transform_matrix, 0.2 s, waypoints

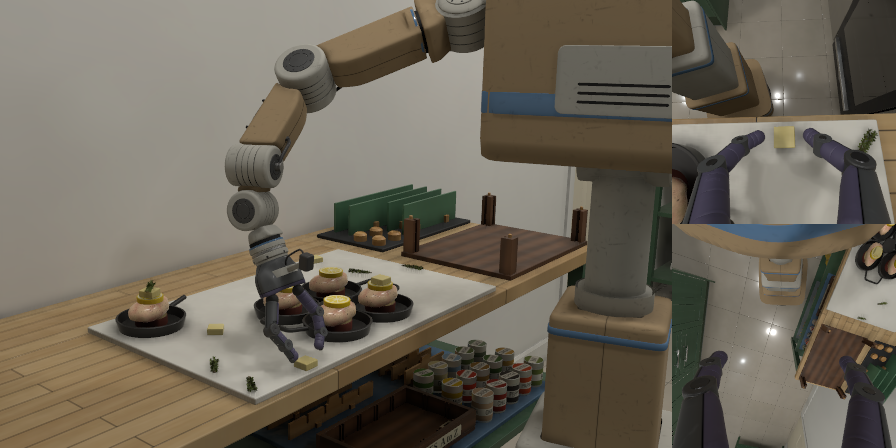R 281 29 536, 0 0 -100, 0 100 0, 126, tips 0 -74 146, 0 74 147. L -296 434 46, -11 -45 -89, -97 25 -1, 44, tips 0 30 146, 0 -30 147. Base. Camera -1359 -126 544, 88 42 -24, 43 -90 0
right matrix: -1.000 -0.001 -0.001 0.281 -0.001 1.000 -0.003 0.029 0.001 -0.003 -1.000 0.536; gripper: 0.126; thumb: 0.000 -0.074 0.146; index: 0.000 0.074 0.147
left matrix: -0.226 -0.968 -0.110 -0.296 -0.856 0.251 -0.451 0.434 0.464 -0.008 -0.886 0.046; gripper: 0.044; thumb: 0.000 0.030 0.146; index: 0.000 -0.030 0.147
base: 0.000 0.000 0.000

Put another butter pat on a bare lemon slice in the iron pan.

right matrix: -1.000 -0.001 0.000 0.281 -0.001 1.000 -0.002 0.029 0.000 -0.002 -1.000 0.536
left matrix: -0.224 -0.968 -0.114 -0.297 -0.862 0.252 -0.440 0.434 0.455 0.000 -0.891 0.041; index: 0.000 -0.031 0.147
